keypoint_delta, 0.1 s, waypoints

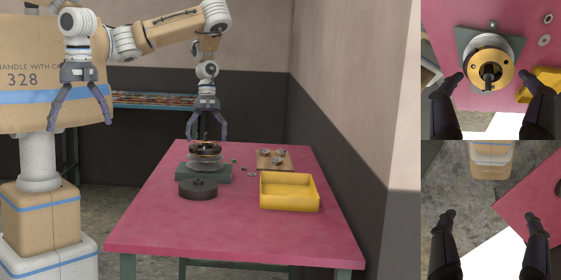R -306 233 1113, 0 100 0, 76 0 65, 126, tips 0 -74 146, 0 74 147. L -1 374 1586, 2 97 -25, 99 0 10, 104, tips 0 61 146, 0 -60 146. Base. Camera 513, 1 23 97, 100 -3 0

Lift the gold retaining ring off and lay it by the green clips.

R499500500501500499501500499 L501510501494499495503500502t500500499i500500500 B500500500
